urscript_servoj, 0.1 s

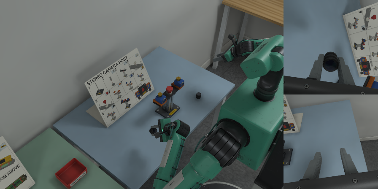R joints 75 101 -93 134 44 -37 -129, 477 -451 258, 74 7 -67, 8 -100 -1, 40. L joints 17 34 -54 135 -7 -91 -59, 469 139 138, 74 1 -68, 59 -50 63, 29. Torso joints 718. Base. Camera -154 943 1444, 46 -53 -71, -75 -66 0
servoj([1.3102, 1.7709, -1.6145, 2.3380, 0.7602, -0.6444, -2.2528]) # right
rq_move(162) # right
servoj([0.2992, 0.5973, -0.9405, 2.3516, -0.1253, -1.5900, -1.0377]) # left
rq_move(187) # left
set_torso([0.718])
set_base([0.000, 0.000, 0.0000])

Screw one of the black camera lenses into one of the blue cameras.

servoj([1.3102, 1.7710, -1.6149, 2.3379, 0.7597, -0.6435, -2.2525]) # right
servoj([0.3239, 0.5344, -1.0460, 2.3164, -0.3233, -1.5641, -1.0589]) # left
rq_move(254) # left
set_base([0.000, 0.000, 0.0002])
